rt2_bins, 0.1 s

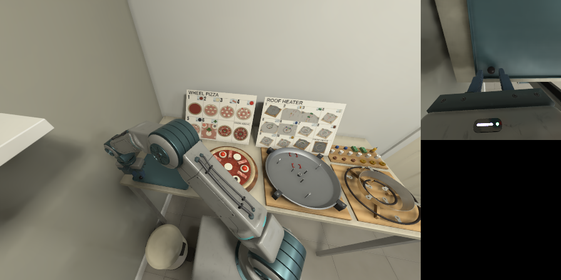R 316 570 34, 0 -1 -100, 4 -100 1, 36. Base. Head 8 46. Camera 3 161 673, 68 9 -72, 13 -99 0

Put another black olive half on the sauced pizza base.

0 128 128 124 128 128 128 172 128 128 128 128 128
